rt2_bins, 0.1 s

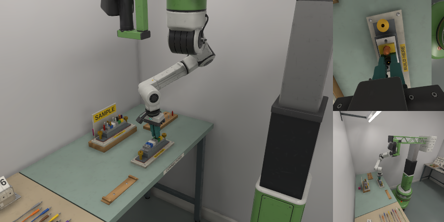R 539 -97 896, 0 -15 -99, -100 3 0, 12. Base. Camera -170 939 1614, 48 -77 -43, -85 -53 -1

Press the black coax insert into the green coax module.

0 128 128 128 128 128 128 183 128 128 128
